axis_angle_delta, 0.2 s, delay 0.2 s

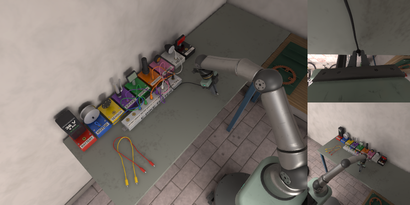R 549 -203 55, -47 -8 -88, 17 -99 0, 12. Camera 277 479 1117, 39 -32 -86, -72 -69 -7

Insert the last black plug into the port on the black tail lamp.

position: 6.7 -3.4 5.5; rotation: 0.04 -0.80 -0.60 24.0; gripper: 0.0
